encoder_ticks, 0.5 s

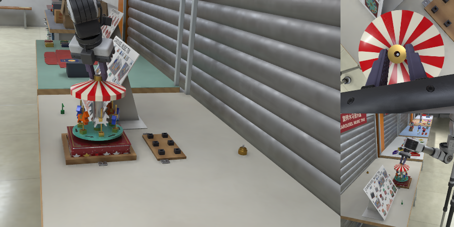R joints -39 113 94 127 90 99 34, 642 -63 232, 24 44 -86, 87 -48 0, 27. Torso joints 677. Base. Camera 487 -1216 509, 30 90 -31, 95 -29 7
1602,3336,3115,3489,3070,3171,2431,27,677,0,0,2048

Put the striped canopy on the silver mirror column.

1608,3325,3135,3491,3088,3162,2421,0,677,0,0,2048
